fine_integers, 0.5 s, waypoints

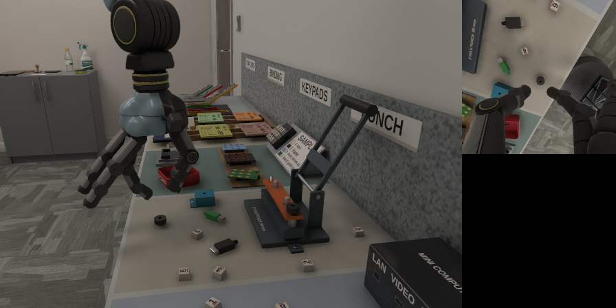R 567 -55 84, 1 0 -100, -92 -38 0, 31, tips 0 -28 176, 30 124 157, 0 26 178, -30 125 157. Camera 630 -661 351, 11 94 -33, 99 -12 -1
56729,-5516,8392,-26130,17416,-106,3057,0,-2818,17579,3034,12433,15712,0,2569,17808,-3034,12470,15678

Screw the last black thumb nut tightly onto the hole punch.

56220,-5433,2483,-26095,17472,-50,3043,0,-2808,17574,3034,12439,15704,0,2558,17813,-3034,12462,15687
